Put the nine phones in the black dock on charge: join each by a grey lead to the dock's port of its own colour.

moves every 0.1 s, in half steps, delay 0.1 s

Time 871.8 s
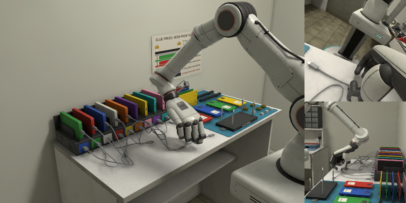C519 R541639511512599501552494415009t525545655i525588656m509562606r486557594l470555585e566515474

R476496496502474498500
R470494494502468498500
R472496494502468498500
R474494494504470498500
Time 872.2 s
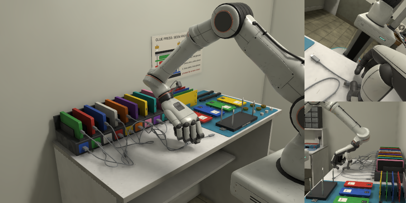C519 R537638511512599504565495424010t525544655i525589656m509562606r486557594l470555585e562516471

R474494494504472498500
R484496495502482498500
hold
hold
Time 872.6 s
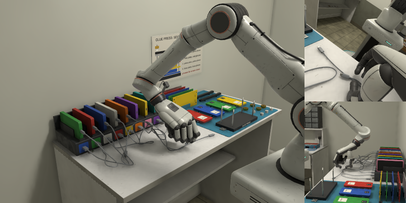C519 R531638510513599508578495438010t525544655i525589656m509562606r486557594l470555585e558516467

R502498500500500502500
hold
hold
R504500500t500501500
